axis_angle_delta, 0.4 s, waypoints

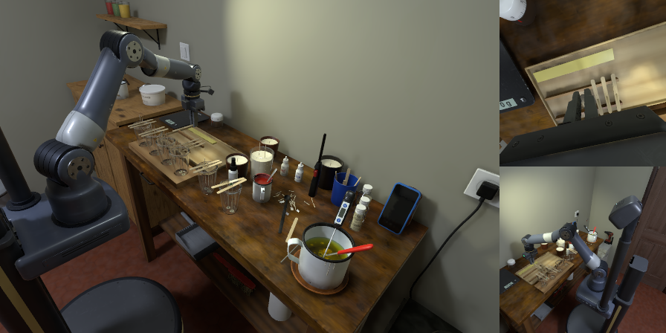R 605 173 90, 0 0 -100, -2 -100 0, 9. Base. Camera -57 -816 618, 61 58 -54, 71 -70 4

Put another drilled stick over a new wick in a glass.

position: -3.8 -2.6 6.9; rotation: -0.02 0.00 1.00 1.8; gripper: 0.6
base: 0.0 0.0 0.0
